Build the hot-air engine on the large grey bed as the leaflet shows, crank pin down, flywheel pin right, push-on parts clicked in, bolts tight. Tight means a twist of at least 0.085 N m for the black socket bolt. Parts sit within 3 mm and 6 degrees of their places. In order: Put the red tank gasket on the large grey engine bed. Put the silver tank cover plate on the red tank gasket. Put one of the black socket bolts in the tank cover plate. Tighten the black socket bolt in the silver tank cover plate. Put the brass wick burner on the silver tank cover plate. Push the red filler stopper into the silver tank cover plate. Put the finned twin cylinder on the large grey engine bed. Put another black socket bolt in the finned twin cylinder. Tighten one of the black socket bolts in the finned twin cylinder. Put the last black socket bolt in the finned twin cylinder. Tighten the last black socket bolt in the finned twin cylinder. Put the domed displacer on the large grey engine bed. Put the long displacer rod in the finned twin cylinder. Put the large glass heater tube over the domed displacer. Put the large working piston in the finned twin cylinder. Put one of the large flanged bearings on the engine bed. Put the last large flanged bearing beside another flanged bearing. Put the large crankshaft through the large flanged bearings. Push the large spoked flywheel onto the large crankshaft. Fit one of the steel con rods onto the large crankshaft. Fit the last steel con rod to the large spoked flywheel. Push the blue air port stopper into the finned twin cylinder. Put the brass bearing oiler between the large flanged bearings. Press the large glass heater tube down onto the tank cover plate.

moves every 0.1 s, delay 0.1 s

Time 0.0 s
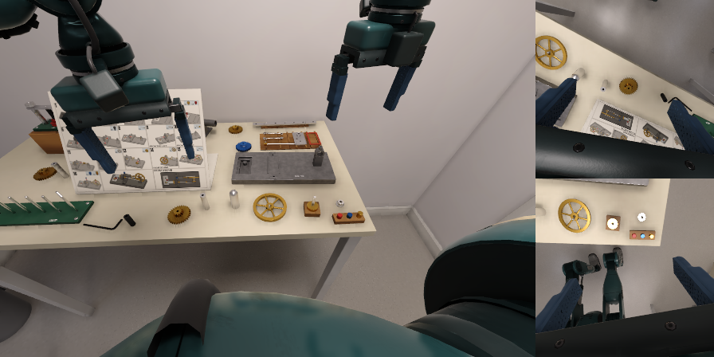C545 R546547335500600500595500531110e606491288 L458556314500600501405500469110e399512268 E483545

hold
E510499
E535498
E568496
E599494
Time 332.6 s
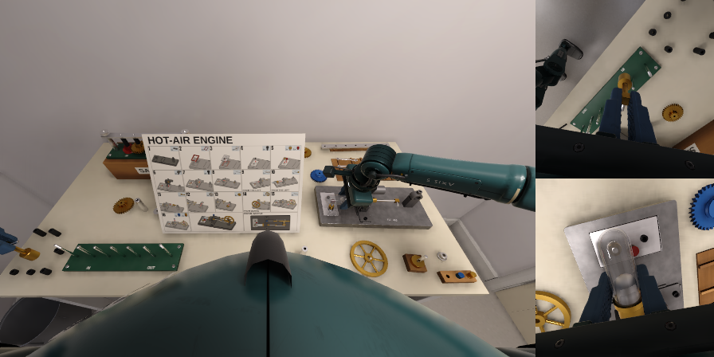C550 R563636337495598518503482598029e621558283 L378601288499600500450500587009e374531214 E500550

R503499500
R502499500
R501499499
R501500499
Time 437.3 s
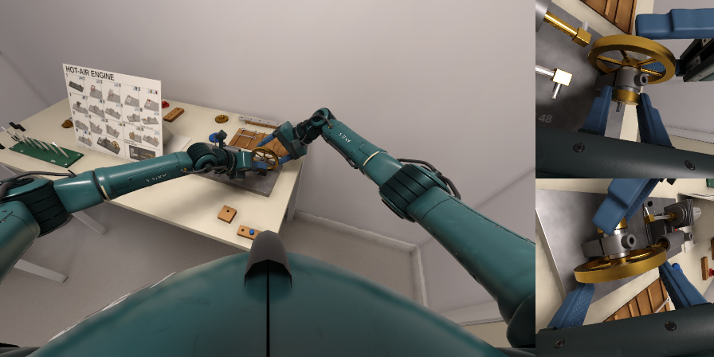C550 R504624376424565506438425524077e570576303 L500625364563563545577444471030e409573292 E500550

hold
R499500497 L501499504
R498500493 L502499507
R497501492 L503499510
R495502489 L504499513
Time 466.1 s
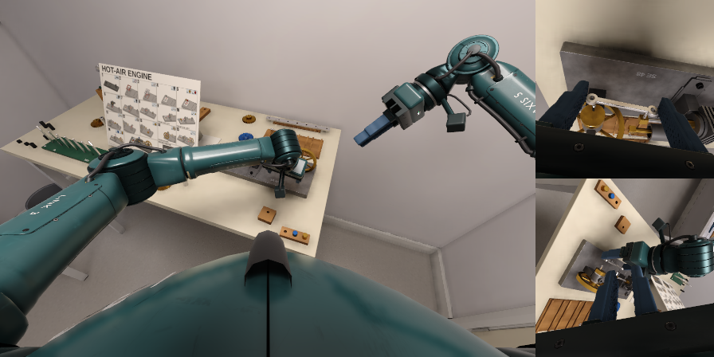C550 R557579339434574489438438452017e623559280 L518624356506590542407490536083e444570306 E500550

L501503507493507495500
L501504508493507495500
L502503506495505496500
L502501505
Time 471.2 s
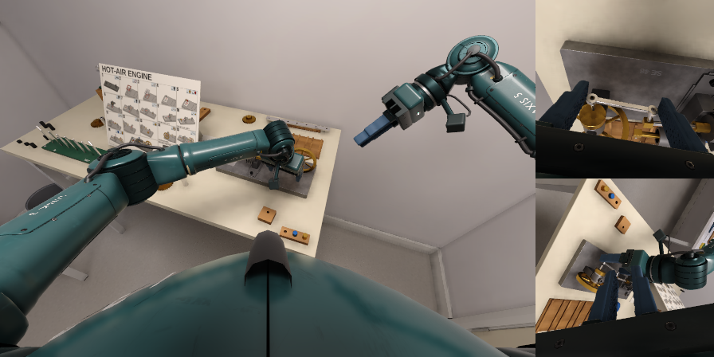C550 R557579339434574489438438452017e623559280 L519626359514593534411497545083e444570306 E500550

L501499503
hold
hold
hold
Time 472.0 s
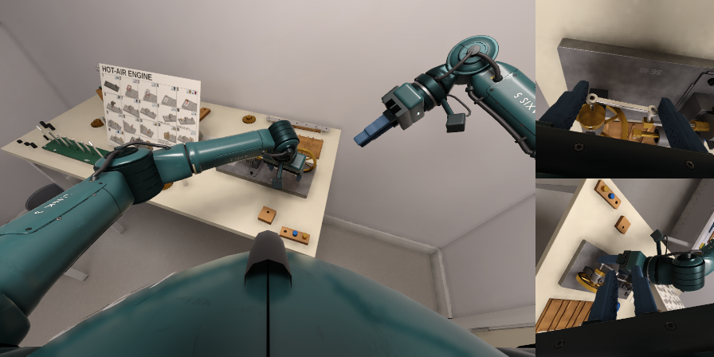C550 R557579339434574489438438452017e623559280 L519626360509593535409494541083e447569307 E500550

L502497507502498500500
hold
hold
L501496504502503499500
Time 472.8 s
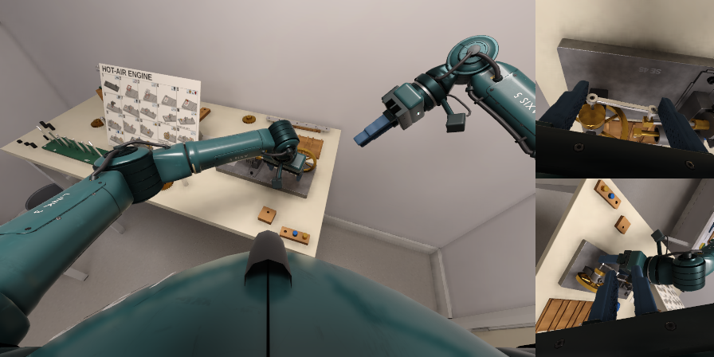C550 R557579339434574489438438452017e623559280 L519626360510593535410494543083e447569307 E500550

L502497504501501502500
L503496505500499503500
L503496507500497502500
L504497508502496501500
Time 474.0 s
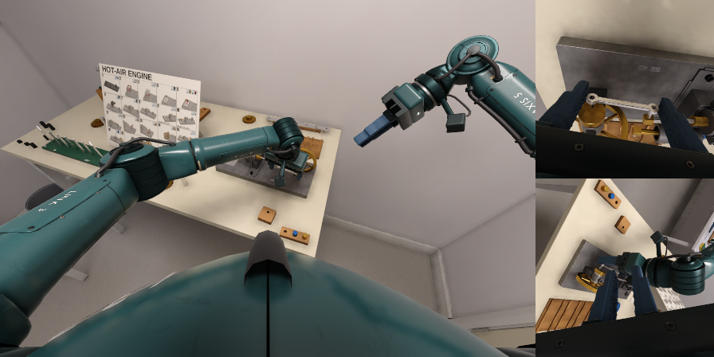C550 R557579339434574489438438452017e623559280 L519626360506594534410491542083e450568307 E500550

hold
hold
hold
L501498503502498499500
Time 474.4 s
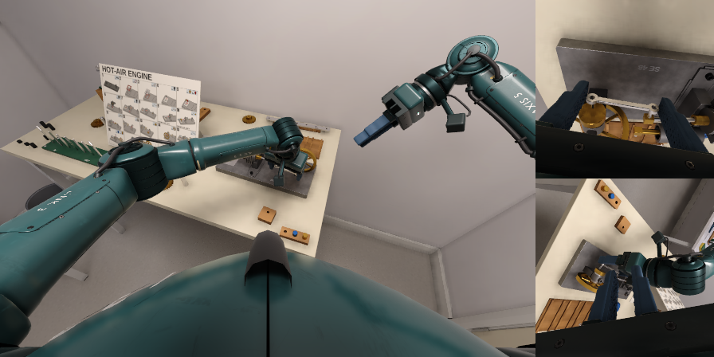C550 R557579339434574489438438452017e623559280 L519626360506594533410491543083e449568307 E500550

L501498503502496498500e500504499
L501499503501495499500
L501499504501495499500
hold
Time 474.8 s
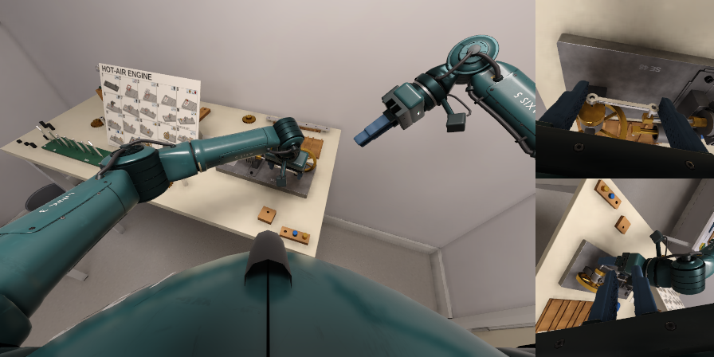C550 R557579339434574489438438452017e623559280 L519625360505594535408492537083e450568307 E500550

L500499503501499500500
hold
hold
L501499505501501500500
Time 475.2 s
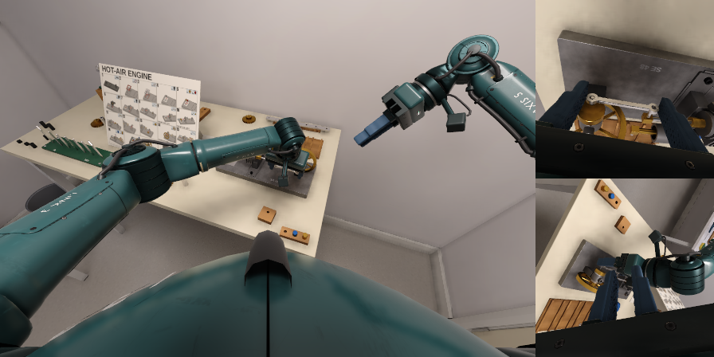C550 R557579339434574489438438452017e623559280 L520625361505594535407492535083e450568307 E500550

L502499507
hold
hold
hold
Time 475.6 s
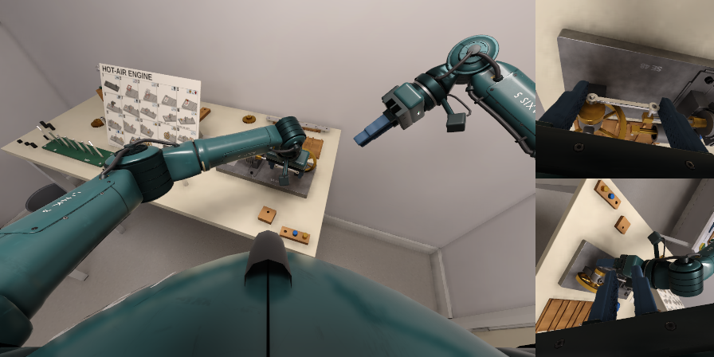C550 R557579339434574489438438452017e623559281 L520625361504594534407492535083e451568307 E500550

hold
L501498506499503500500
L501498507496505500500
L501498507
hold
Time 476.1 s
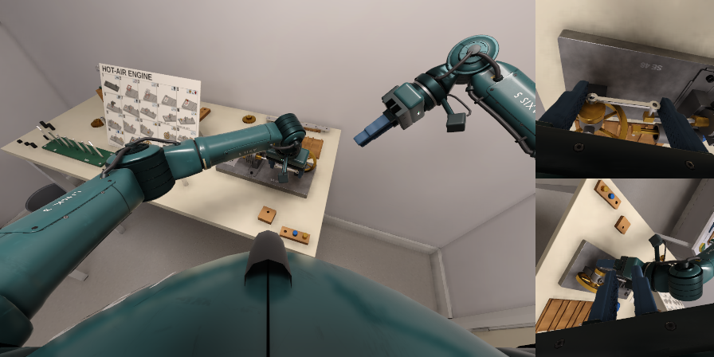C550 R557579339434574489438438452017e623559281 L520625362505595530408493538083e453568307 E500550

hold
hold
L500498504501501500512
hold
hold
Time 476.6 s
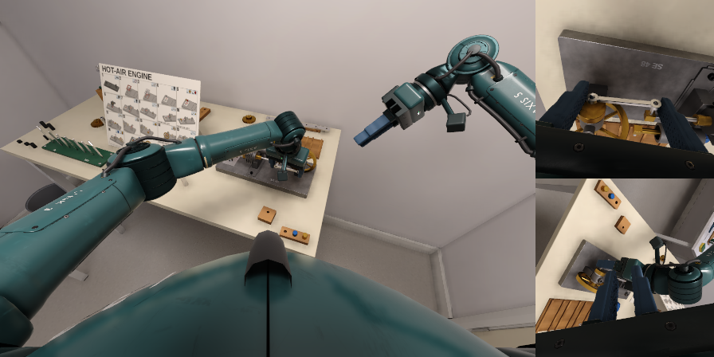C550 R557579339434574489438438452017e623559280 L520625362505595529408493539084e453567307 E500550

hold
hold
hold
R498489501501498498503 L499489499
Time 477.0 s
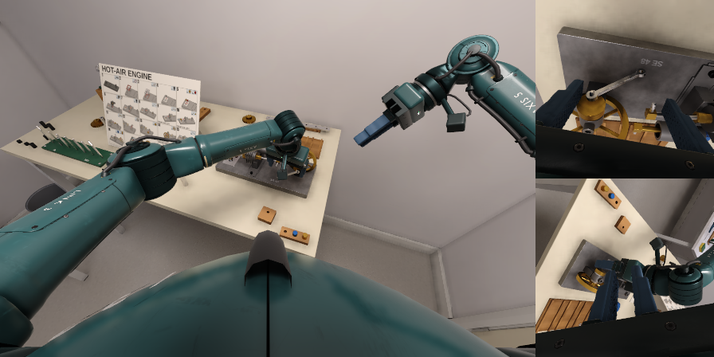C550 R557579339434574489438438452017e623559280 L520625363506595530408493540095e453567307 E500550

R496475503503496495500 L498478497
R493463505505494491500 L498471497
R489454506507491488500 L498470497
R482450510508489486500e474460533 L495471496500497499500
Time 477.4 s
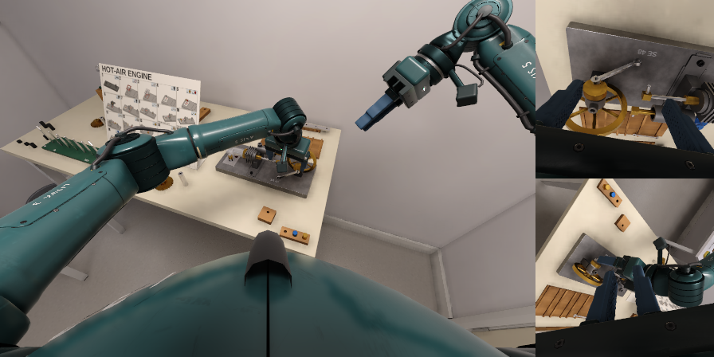C550 R554566341442581489437447444020e620554286 L519615361506595530408493540095e450564308 E500550

R475453513508487483500e468444532 L489474495499492498500e493494503
R467463518508484480500e458436530 L478478491498484496500e478499500
R461478521508482478500e447438526 L467483486497476493500e467502498
R459500523507481478500e441450520 L459482483496470492500e461504494
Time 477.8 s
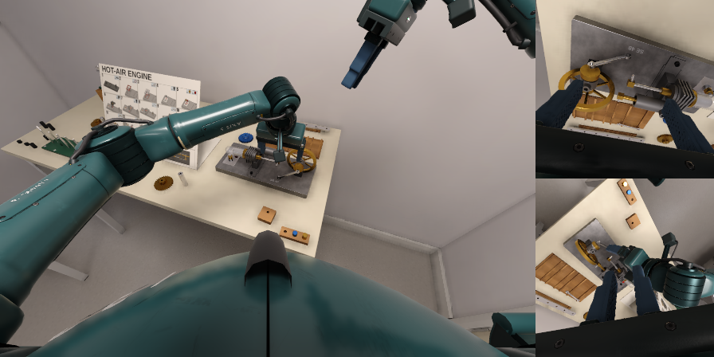C550 R542548348469594489441472425020e605531300 L512604358505595530403498522095e444560309 E500550

R461522522505482480500e441474517 L456481482496467491500e461505491
R468540519503484482500 L455481481496465491500e461505489
R474550516502486485500 L455481480496465492500e463504487
R480556512501488488500 L454481480496465492500e462497486
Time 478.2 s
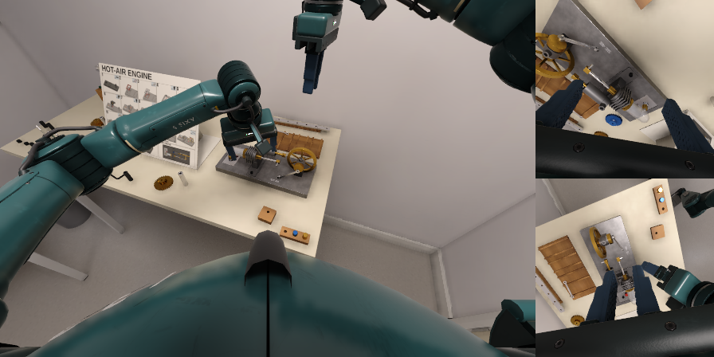C550 R526559357501600491457492410020e580518308 L493595350504596527405512472095e427562305 E500550

R484558509501490490500 L454481481496465492500e458483486
R487560508500491491500 L454480481496464492500e458478484
R489561506499492492500 L454480480496464492500e459477480
R491560505499493492500 L454480480496465492500e461481476
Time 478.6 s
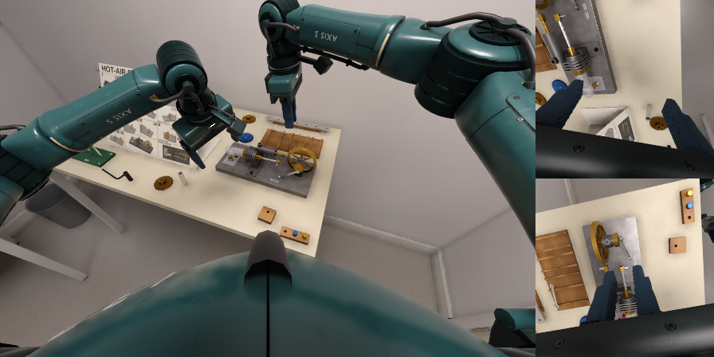C550 R520585361518598493471498404020e565528312 L473586341503597525435521427095e408557299 E500550

R493558504500494493500 L454480480496465493500e463482473
R496551503500495494500 L454480480496464493500e465480470
R498542502500496496500 L455480480496464493500
R499531501500497498500 L455480480497464494500
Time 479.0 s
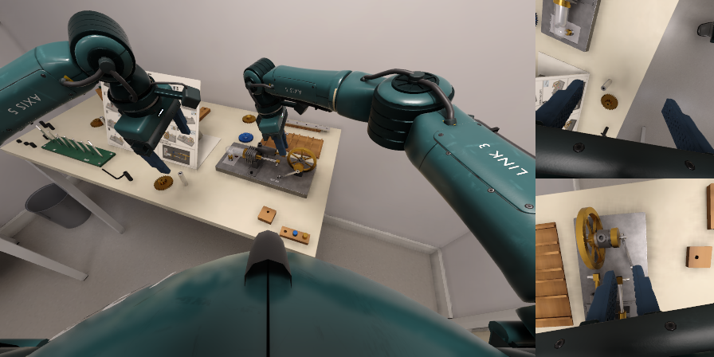C550 R517609362529595494479500402020e553542312 L452577332502598521486521403095e391548286 E500550

R502521500500498499500 L456481481497466495500
R503516500 L460482484497470495500
R504514500 L467485486498474496500
R504514499 L476490490499480497500
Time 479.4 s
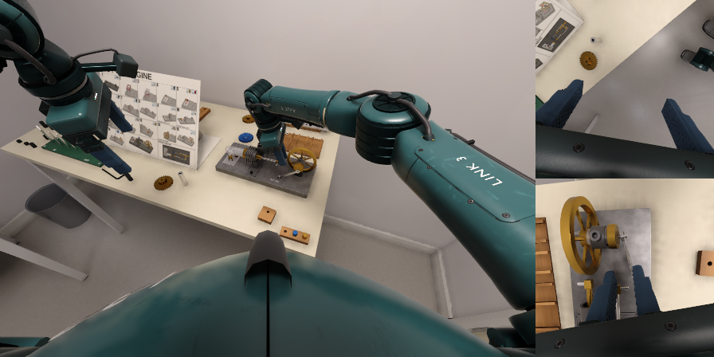C550 R518618362531595494482500402020e550548311 L434569324501598518535517408095e380544272 E500550

R505513499 L484493494499487498500
R503508500 L492496497
hold
L500500500500500500500
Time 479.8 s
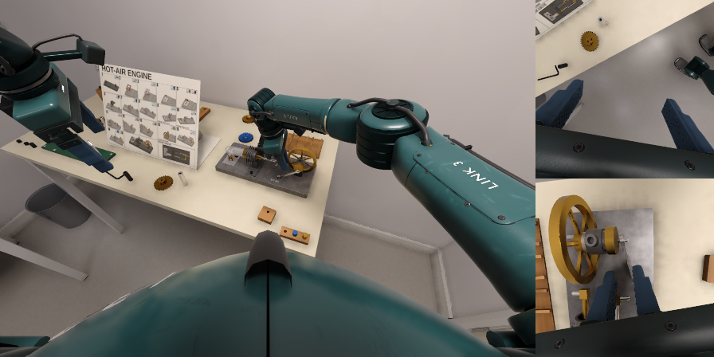C550 R520623362531595494482500402020e551550311 L428566321500598517550515415095e377542265 E500550

hold
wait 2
R502507498498501500500
R504514496496503500500
R505517496496503501500
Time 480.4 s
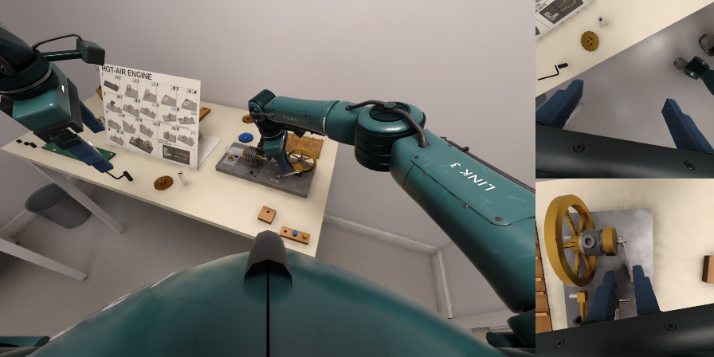C550 R520625361530595492480498402020e550551311 L428566321500598517550515415095e377542265 E500550

R505515497497502501500
R504513498
R503511498
R502506499
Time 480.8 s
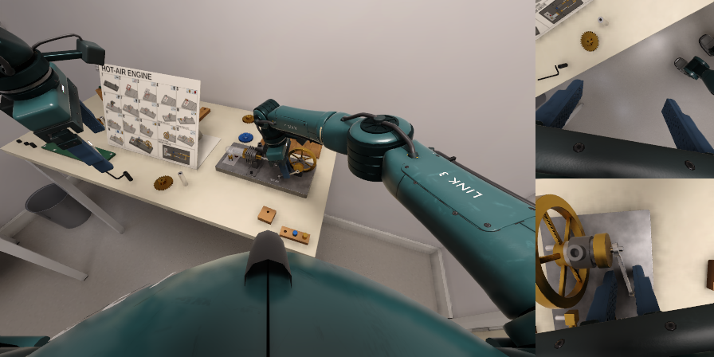C550 R522631360529595487478494403020e548556310 L428566321500598517550515415095e377542265 E500550

hold
hold
R500500500500500500480
hold
hold
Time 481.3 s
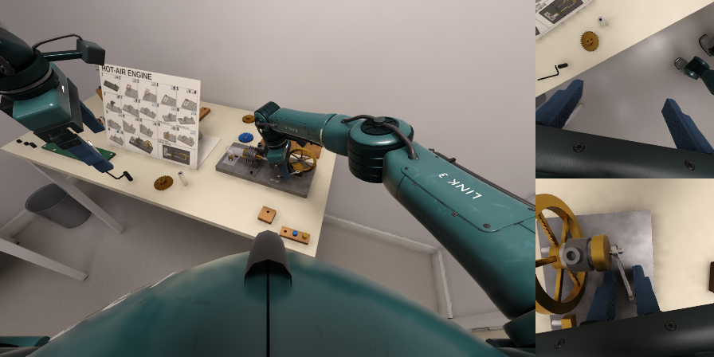C550 R522632360529595488478494403017e549557309 L428566321500598517550515415095e377542265 E500550

hold
hold
hold
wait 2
R500499500500500502500
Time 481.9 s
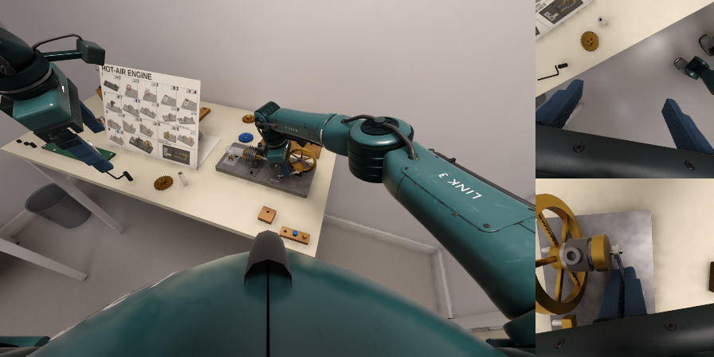C550 R522632360529595488478494403003e549557309 L428566321500598517550515415095e377542265 E500550

R499499501501500504500
R499498501502501506500
R498497500503501508500
R498497501503501510500
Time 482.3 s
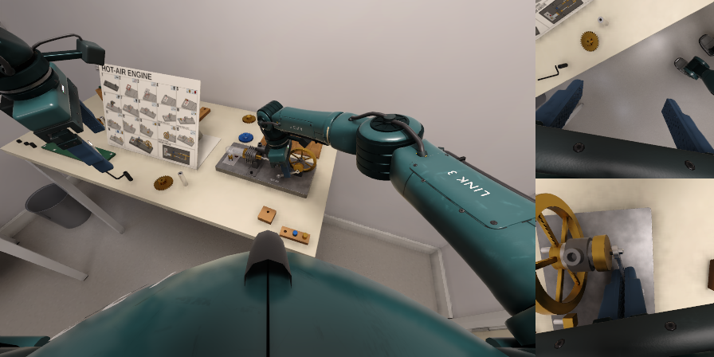C550 R522632360524596489478494403003e553556310 L428566321500598517550515415095e377542265 E500550

R498498501503501512500
R498497501504501513500
R498496500504500513500
R498496500504500514500
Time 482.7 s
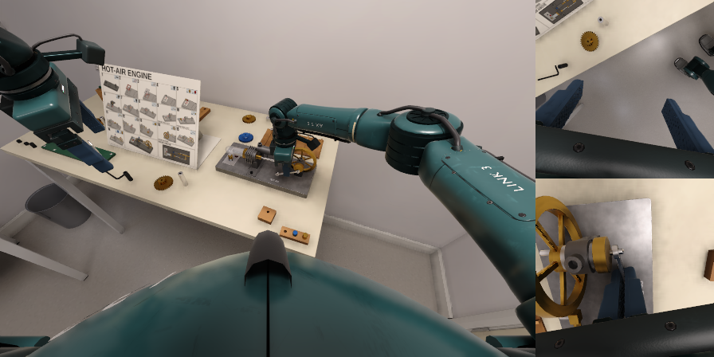C550 R521630360507600494477496403003e567554311 L428566321500598517550515415095e377542265 E500550

R498496500504501514500
R498496500504501513500
R498496501504500512500
R499496501504500511500
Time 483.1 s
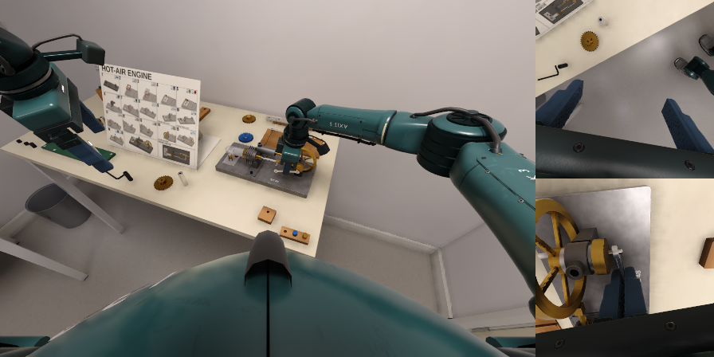C550 R520628360486599501477498403003e579554309 L428566321500598517550515415095e377542265 E500550

R500497500503501510500
R500498499502501508500
R500498500502500505500
R500498500502500503500
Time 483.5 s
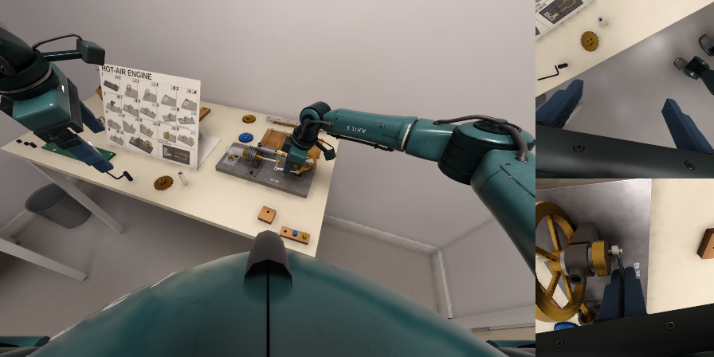C550 R520627360472596506476499403003e588556307 L428566321500598517550515415095e377542265 E500550

R500500500501500502500
hold
R500500500
hold
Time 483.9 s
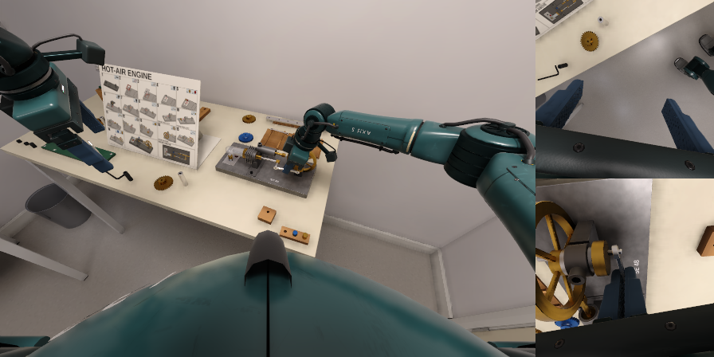C550 R520626360468595508476500403003e590557306 L428566321500598517550515415095e377542265 E500550

hold
R500499500500501501500
R500498501501503502500
R501498502502504502500
R501499502502504501500
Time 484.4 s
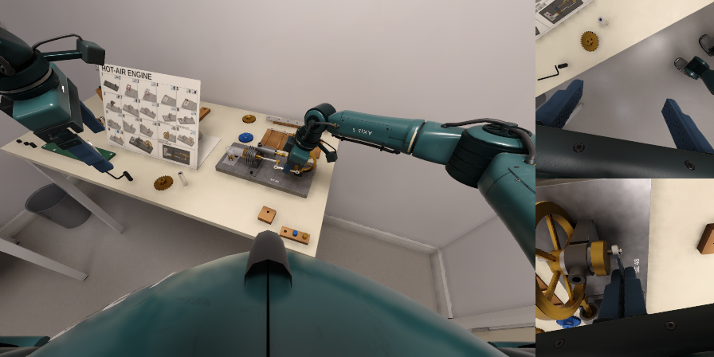C550 R520626361467594509474500403003e591557306 L428566321500598517550515415095e377542265 E500550

hold
R500500500500501500500
hold
hold
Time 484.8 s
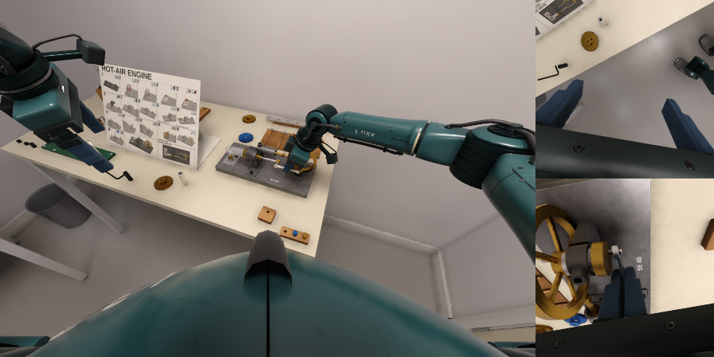C550 R520626361467594512470501405003e592557305 L428566321500598517550515415095e377542265 E500550

R500500502500503501500
R501499503500505501500
R501499503500505501500
R500500503500505500500
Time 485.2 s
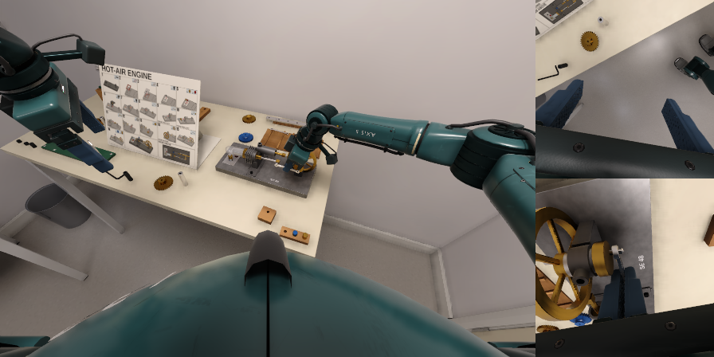C550 R520626362466593513466501406003e592557305 L428566321500598517550515415095e377542265 E500550

hold
R500500500
hold
hold
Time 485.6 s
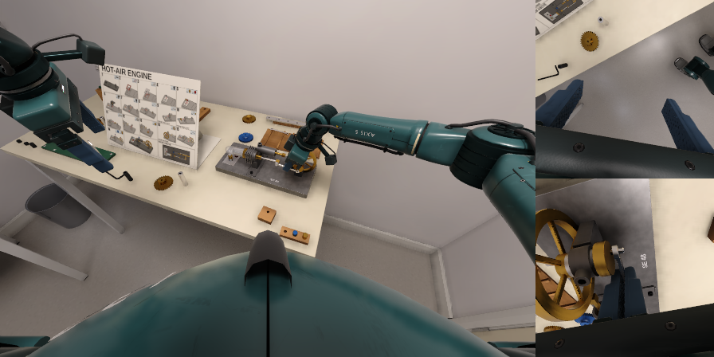C550 R520626362467593514462501407003e592557305 L428566321500598517550515415095e377542265 E500550

hold
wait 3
R500500500500500500513
hold
hold
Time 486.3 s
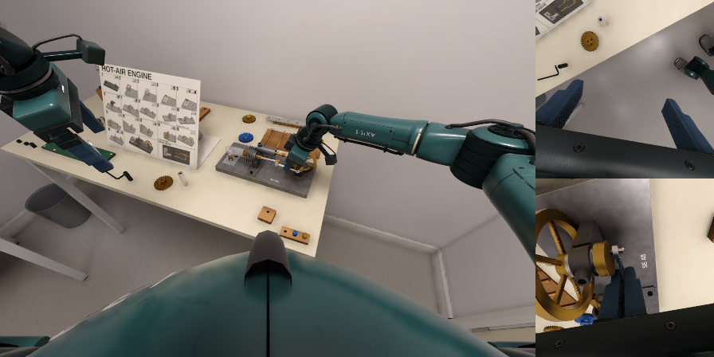C550 R520626362467593514462501407004e592557305 L428566321500598517550515415095e377542265 E500550

hold
hold
hold
R503490498
R507478497
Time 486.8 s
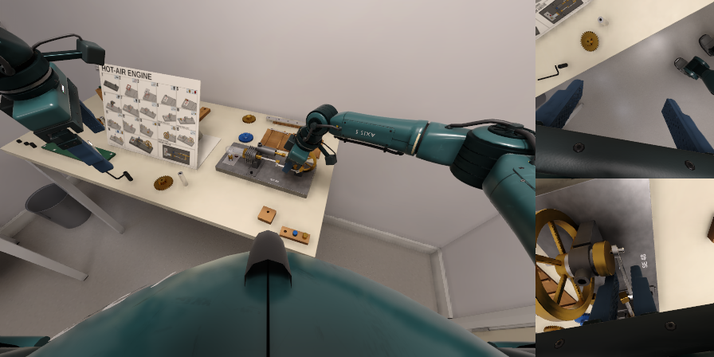C550 R520626362467593514462501407016e592557305 L428566321500598517550515415095e377542265 E500550

R507471497
R505469497
R504471499
R504478499
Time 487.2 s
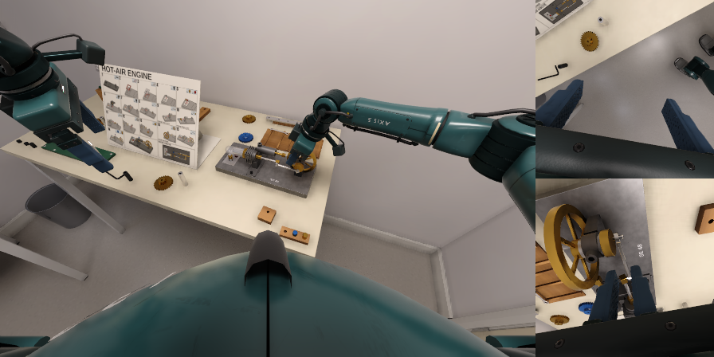C550 R523614361467593514462501407016e596551304 L428566321500598517550515415095e377542265 E500550

R502487499
hold
hold
hold
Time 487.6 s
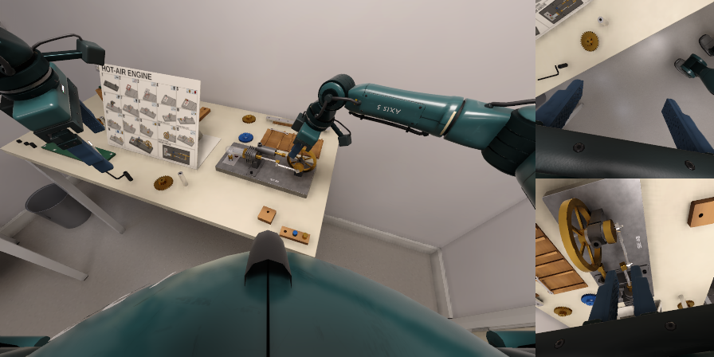C550 R524608361467593514462501407016e598548304 L428566321500598517550515415095e377542265 E500550

hold
B500504500
B499509500
B498515500
B497521500
